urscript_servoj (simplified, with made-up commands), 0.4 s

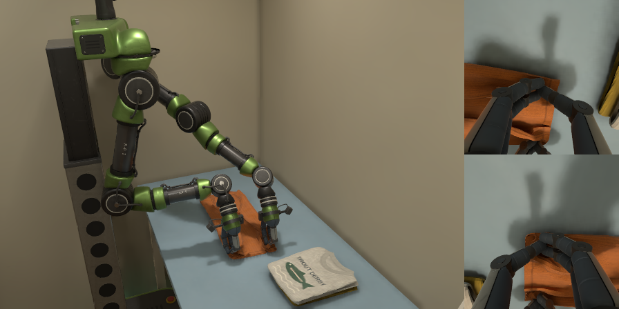R joints 9 -23 118 -39 -85 -104, 316 -331 820, 0 0 -100, -9 100 0, 0, tips 0 -2 140, 12 5 143, -12 5 143. L joints -52 56 7 42 -40 109, 459 -342 823, 0 0 -100, -9 -100 0, 0, tips 0 3 140, 12 -4 143, -12 -7 144. Torso joints 668. Base. Camera -73 -1442 1693, 31 86 -39, 93 -35 -3
right: servoj([0.1631, -0.4038, 2.0658, -0.6780, -1.4805, -1.8235])
right: rq_move(255)
right: set_thumb([0.000, -0.002, 0.140])
right: set_index([0.012, 0.005, 0.143])
right: set_middle([-0.012, 0.005, 0.143])
left: servoj([-0.9091, 0.9817, 0.1291, 0.7403, -0.7004, 1.9099])
left: rq_move(255)
left: set_thumb([0.000, 0.003, 0.140])
left: set_index([0.012, -0.004, 0.143])
left: set_middle([-0.012, -0.007, 0.144])
set_torso([0.668])
set_base([0.000, 0.000, 0.0000])

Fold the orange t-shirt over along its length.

right: servoj([0.1425, -0.4074, 2.0618, -0.6811, -1.4876, -1.8034])
right: set_thumb([0.000, 0.014, 0.131])
right: set_index([0.012, -0.009, 0.136])
right: set_middle([-0.012, -0.010, 0.137])
left: servoj([-0.9042, 1.0165, 0.0443, 0.7837, -0.6677, 1.8507])
left: set_thumb([0.000, -0.014, 0.131])
left: set_index([0.012, 0.009, 0.137])
left: set_middle([-0.012, 0.009, 0.137])
set_base([0.000, 0.000, 0.0001])
